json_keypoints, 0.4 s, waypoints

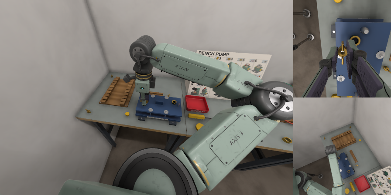R 548 77 147, 0 0 -100, 100 1 0, 15. Base. Camera 234 13 519, 66 11 -74, 16 -99 0
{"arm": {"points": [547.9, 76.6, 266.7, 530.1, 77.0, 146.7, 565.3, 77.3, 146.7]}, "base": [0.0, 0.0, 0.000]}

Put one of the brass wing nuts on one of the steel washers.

{"arm": {"points": [552.7, 42.3, 268.1, 538.8, 41.9, 148.2, 566.4, 42.1, 148.1]}, "base": [0.4, 0.0, 0.000]}
